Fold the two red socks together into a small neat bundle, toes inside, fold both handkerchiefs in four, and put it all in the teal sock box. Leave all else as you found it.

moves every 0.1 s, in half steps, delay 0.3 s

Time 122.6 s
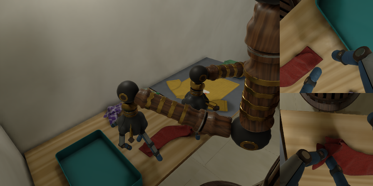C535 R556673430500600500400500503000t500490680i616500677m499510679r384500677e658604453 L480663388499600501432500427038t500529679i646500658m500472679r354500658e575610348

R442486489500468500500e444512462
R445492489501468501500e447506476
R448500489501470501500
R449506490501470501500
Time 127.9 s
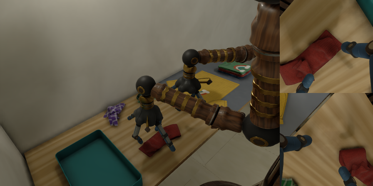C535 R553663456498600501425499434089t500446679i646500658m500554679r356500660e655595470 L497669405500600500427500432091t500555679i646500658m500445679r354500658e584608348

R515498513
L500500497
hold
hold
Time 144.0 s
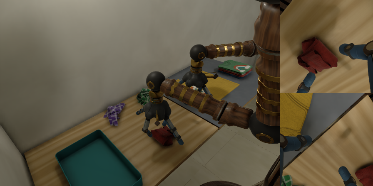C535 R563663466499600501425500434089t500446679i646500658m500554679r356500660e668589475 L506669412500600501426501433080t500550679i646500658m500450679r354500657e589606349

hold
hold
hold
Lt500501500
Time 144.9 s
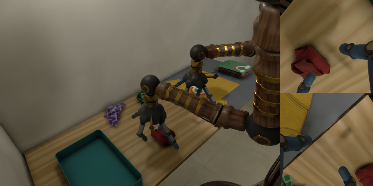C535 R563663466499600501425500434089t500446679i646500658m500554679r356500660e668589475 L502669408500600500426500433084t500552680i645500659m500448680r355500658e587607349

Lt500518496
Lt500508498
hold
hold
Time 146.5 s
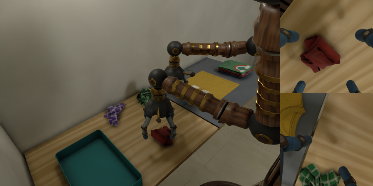C535 R536663487500600499403500475089t500446679i646500658m500554679r356500660e639592475 L511667417500600500424499435156t500589679i584500679m500414679r418500679e590606349

R444496540503526503500e442472512 L518496513500502500500t500495500i485500499m500515499r515500499
R466494525503516503500 L513496507t500499500i499500500m500501500r501500500
R484496512503508503500 Lt500496500i498500500m500503500r502500500
Lt500498500i506500500m500496500r493500501
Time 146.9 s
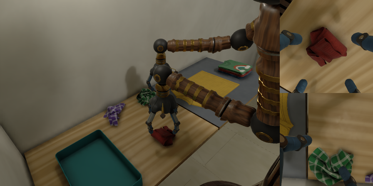C535 R519663500500600500400500504089t500446679i646500658m500554679r356500660e621584480 L516666422500600500422500437142t500581679i578500679m500420679r422500679e591606349

Lr496500500
hold
Lm500499500
L500508497
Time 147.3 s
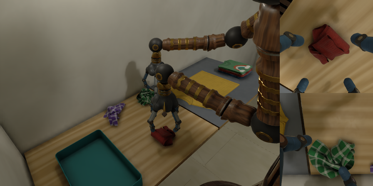C535 R514663503499600501401499512089t500446679i646500658m500554679r356500660e616582480 L518666423500600500422500438134t500579679i574500679m500425679r426500679e591605349

L500518497
L500536497
L499550496
L499558496e497500500
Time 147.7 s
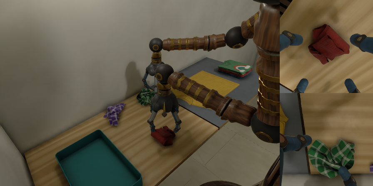C535 R514663503499600501401499511089t500446679i646500658m500554679r356500660e616582480 L518666423500600500422500438135t500578679i577500679m500423679r423500679e591605349

L499560496e497500503
L499556496e494502500
L499548496e490504498
L500536497e492502500
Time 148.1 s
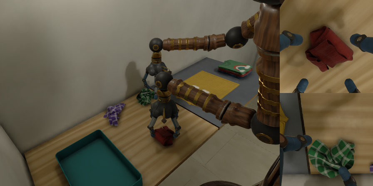C535 R514663503499600501401499511089t500446679i646500658m500554679r356500660e616582480 L517677423500600500422500438135t500578679i577500679m500423679r423500679e591606349

L500524497
L500514497
L500506497
L501502499
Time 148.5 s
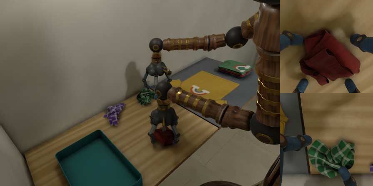C535 R514663503499600501401499511089t500446679i646500658m500554679r356500660e616582480 L517687422500600500422500438135t500578679i577500679m500423679r423500679e590606349

hold
hold
Lm500499500
Lt500498500i497500500m500502500r503500500
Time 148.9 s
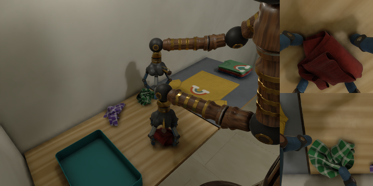C535 R514663503499600501401499511089t500446679i646500658m500554679r356500660e616582480 L517690422500600500422500438135t500578679i577500679m500423679r423500679e590606348

L499500499t500492500i492500500m500508500r509500500
Lt500489500i488500500m500512500r512500500
Lt500489500i488500500m500512500r512500500
Lt500488500i488500500m500512500r512500500
Lt500488500i488500500m500512500r512500500
Lt500488500i488500500m500512500r512500500
L501500499t500487500i488500500m500512500r512500500
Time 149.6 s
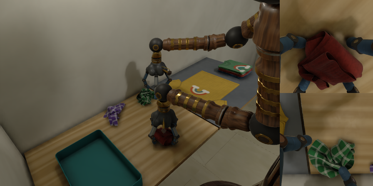C535 R514663503499600501401499511089t500446679i646500658m500554679r356500660e616582480 L517690422500600500422500438115t500567679i566500679m500433679r434500679e590606348

Lt500487500i488500500m500513500r512500500
Lt500487500i488500500m500513500r512500500
Lt500488500i488500500m500513500r512500500
L500500497t500494500i494500500m500511500r505500500
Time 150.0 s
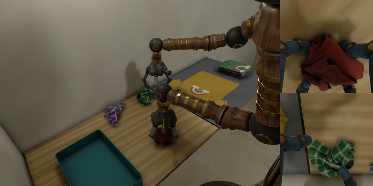C535 R514663503499600501401499511089t500446679i646500658m500554679r356500660e616582480 L517690422500600500422500438086t500552679i553500679m500446679r448500679e590606348

Lt500496500i494500500m500506500r506500500
Lt500493497i491500497m500508497r508500497
Lt500483492i477500490m500521490r523500490
Lt500479490i471500486m500528486r528500486
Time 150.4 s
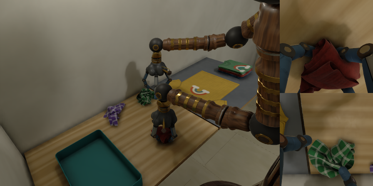C535 R514663503499600501401499511089t500446679i646500658m500554679r356500660e616582480 L517690422500600500422500438058t500538680i540500679m500460679r461500679e590606348

Lt500489496i484500493m500516493r516500493
Lt500499501i498500501m500502501r502500501
Lt500502502i504500503m500496503r496500503
Lt500502502i505500503m500495503r496500503
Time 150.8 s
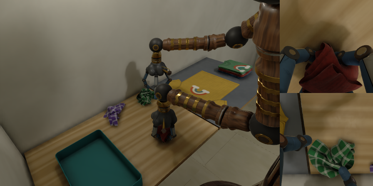C535 R514663503499600501401499511089t500446679i646500658m500554679r356500660e616582480 L517690422500600500422500438026t500523673i522500672m500477672r478500672e590606348

Lt500502502i505501503m500495503r496500503
Lt500502502i504501503m500495503r496500503
Li503501502r496500502
hold
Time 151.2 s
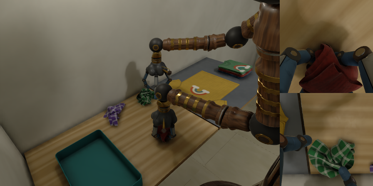C535 R514663503499600501401499511089t500446679i646500658m500554679r356500660e616582480 L517690422500600500422500438030t500525676i524499674m500476674r476500674e590606348

L500494497i502500501m500499501
L500486497m500499501
L501472499m500499501r499500501
L501454499500502500500t500500501i501500500m500499500r499500501e503500503
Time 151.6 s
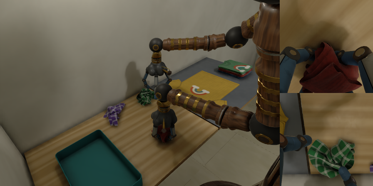C535 R514663503499600501401499511089t500446679i646500658m500554679r356500660e616582480 L517690422500600500422500438037t500528678i529500677m500471677r472500677e590606348

L501442499e504498504
L503434497500500500500e501500504
L500430497e499500501
L500428497501500501500e496502504
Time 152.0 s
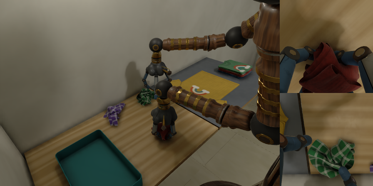C535 R514663503499600501401499511089t500446679i646500658m500554679r356500660e616582480 L517684422500600500422500438039t500528678i530500678m500469678r470500678e591606348

L500440497e494502503
L501460499501500499500
L500478497
hold
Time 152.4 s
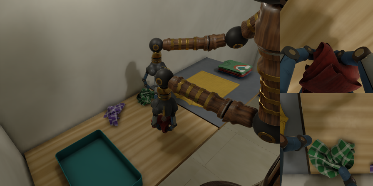C535 R514663503499600501401499511089t500446679i646500658m500554679r356500660e616582480 L517669422499600501422500438040t500528679i531500678m500469678r470500678e592605349

L501498499
hold
hold
hold
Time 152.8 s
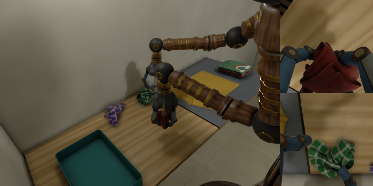C535 R514663503499600501401499511089t500446679i646500658m500554679r356500660e616582480 L517663422499600502422500438040t500528679i531500678m500469678r470500678e592605349

hold
L499500496
L487498493500498500500
L469498488500494500500
L441498479500490500500e460512510
L416498470501486501500e443516510
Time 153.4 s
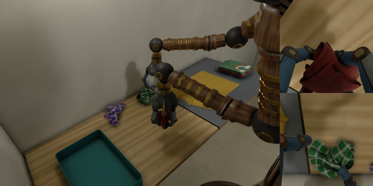C535 R514663503499600501401499511089t500446679i646500658m500554679r356500660e616582480 L517663422500600501422500438040t500528679i531500678m500469678r470500678e592605349

L402498467501484501500e428518506
L396496464501482501500e415518501
L395496462500482500500e407518492
L396496464501482501500
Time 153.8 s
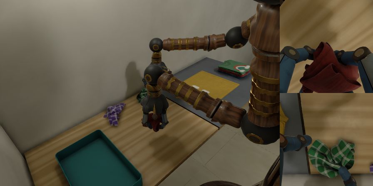C535 R514663503499600501401499511089t500446679i646500658m500554679r356500660e616582480 L502663418499600501427500431040t500528679i531500678m500469678r470500678e584608350

L396496464501484501500
L398496463501484501500
L398496463501482501500
L397496465503482500500
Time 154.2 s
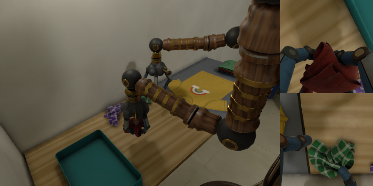C535 R514663503499600501401499511089t500446679i646500658m500554679r356500660e617582480 L479663410498600501437500422040t500528679i531500678m500469678r470500678e565611349

L397496465503480500500
L397498465501478501500e385478452
L397502465500474500500
L397504465501470499500
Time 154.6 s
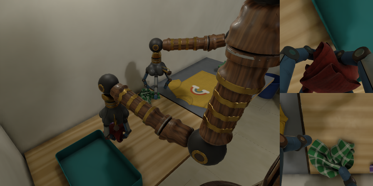C535 R514663503499600501401499511089t500446679i646500658m500554679r356500660e617582480 L456662403498600501448500414040t500528679i531500678m500469678r470500678e540612338

L399504467501470499500
L399506467500470500500
L407510470501470501500
L420520474501474501500
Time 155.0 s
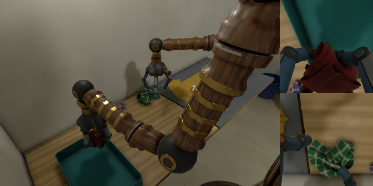C535 R514663503499600501401499511089t500446679i646500658m500554679r356500660e617582480 L434663395499600500467500406040t500528679i531500678m500469678r470500678e517606330

L448540481501482501500
L473558490501490501500
L494568497
L501564499
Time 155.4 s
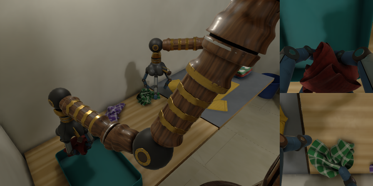C535 R514663503499600501401499511089t500446679i646500658m500554679r356500660e617582480 L414668389500600500487500401040t500528679i531500678m500469678r470500678e501599329

L506554500
L506542500
L504526499499500501500e490494504
L504514499e490494501
